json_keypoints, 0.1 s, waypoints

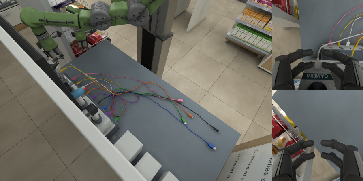R 350 -243 71, 0 0 -100, 50 86 0, 15, tips 19 -16 130, 18 16 130, -18 16 131, -18 -16 131. L 563 -152 180, 0 1 -100, -10 99 1, 21, tips 18 19 130, 18 -19 130, -18 -19 130, -18 19 130. Base. Camera 629 619 821, -35 -38 -85, -74 67 1
{"right": {"points": [350.2, -242.5, 191.2, 341.3, -257.9, 71.2, 359.1, -227.3, 71.2], "thumb": [18.6, -15.9, 130.4], "index": [18.4, 15.5, 130.3], "middle": [-18.4, 15.8, 130.8], "ring": [-18.4, -15.5, 130.8]}, "left": {"points": [563.1, -152.2, 299.8, 561.2, -131.0, 180.0, 565.4, -172.0, 179.7], "thumb": [18.3, 18.6, 130.2], "index": [18.4, -18.6, 130.2], "middle": [-18.4, -18.9, 130.4], "ring": [-18.4, 18.8, 130.4]}, "base": [0.0, 0.0, 0.000]}

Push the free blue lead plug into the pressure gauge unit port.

{"right": {"points": [350.4, -242.1, 191.1, 341.6, -257.8, 71.2, 359.3, -227.2, 71.1], "thumb": [18.6, -15.8, 130.4], "index": [18.4, 15.4, 130.4], "middle": [-18.4, 16.0, 131.0], "ring": [-18.4, -16.1, 130.7]}, "left": {"points": [555.6, -144.9, 319.8, 553.2, -122.4, 199.9, 558.5, -167.3, 199.8], "thumb": [18.3, 21.6, 130.2], "index": [18.4, -21.6, 130.2], "middle": [-18.4, -21.9, 130.3], "ring": [-18.4, 21.8, 130.4]}, "base": [-0.1, 0.5, 0.000]}
